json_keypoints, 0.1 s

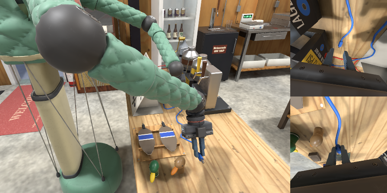R 628 -632 104, 5 -45 -89, 100 7 2, 15. L 700 -69 94, 22 47 -85, -97 19 -15, 30. Base. Camera 363 -1094 664, 10 85 -51, 99 -13 -2
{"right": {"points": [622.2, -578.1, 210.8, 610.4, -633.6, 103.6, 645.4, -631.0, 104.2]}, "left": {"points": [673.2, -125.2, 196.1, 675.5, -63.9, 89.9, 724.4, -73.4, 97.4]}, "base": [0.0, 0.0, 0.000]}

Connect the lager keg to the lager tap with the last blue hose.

{"right": {"points": [621.8, -621.0, 213.9, 615.8, -675.8, 106.8, 636.0, -674.6, 107.0]}, "left": {"points": [673.0, -135.4, 194.6, 674.9, -74.9, 88.0, 723.9, -83.5, 95.9]}, "base": [0.1, -0.1, 0.000]}
